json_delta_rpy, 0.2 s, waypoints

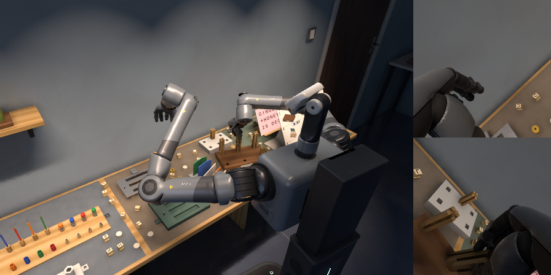R 544 -93 179, -1 -34 -94, 100 -3 0, 16, tips 16 30 123, 25 63 124, 6 62 124, -13 42 57. L 565 269 334, 0 0 -100, -100 0 0, 96, tips 17 13 122, 29 -106 123, 6 -107 125, -18 -107 121. Base. Camera -445 654 1012, 71 -41 -57, -48 -88 2

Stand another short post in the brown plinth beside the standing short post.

{"right": {"position": {"x": -31.7, "y": -16.5, "z": -36.6}, "rotation": {"roll": -0.2, "pitch": 0.5, "yaw": -3.3}, "grip": 0.01, "thumb": {"thumb_x": 3.5, "thumb_y": 29.4, "thumb_z": -12.2}, "index": {"index_x": -1.0, "index_y": -15.4, "index_z": -5.8}, "middle": {"middle_x": 0.0, "middle_y": -15.0, "middle_z": -7.0}, "ring": {"ring_x": 0.2, "ring_y": -0.7, "ring_z": 0.5}}, "left": {"position": {"x": 0.0, "y": 0.1, "z": 0.0}}, "base": {"forward": -0.2, "left": 0.0, "turn_left": 0.0}}
